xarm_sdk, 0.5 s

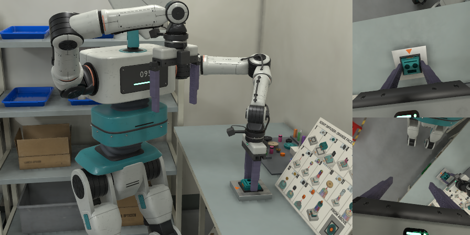R 431 -93 1166, 0 0 -100, 0 100 0, 128. L 458 240 818, -1 0 -100, -86 51 0, 64. Base. Camera 1350 -830 1514, -74 60 -31, 62 78 1
right.set_servo_cartesian([430.5, -92.6, 1165.5, -180.0, 0.0, 180.0])
right.set_gripper_position(850)
left.set_servo_cartesian([458.1, 239.6, 818.3, 179.7, -0.1, -120.4])
left.set_gripper_position(422)
base.move(0.0, 0.0, 0.0)

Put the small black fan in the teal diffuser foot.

right.set_servo_cartesian([430.7, -92.5, 1165.7, -180.0, 0.0, 180.0])
left.set_servo_cartesian([457.8, 240.9, 836.1, 179.8, -0.1, -120.3])
left.set_gripper_position(418)
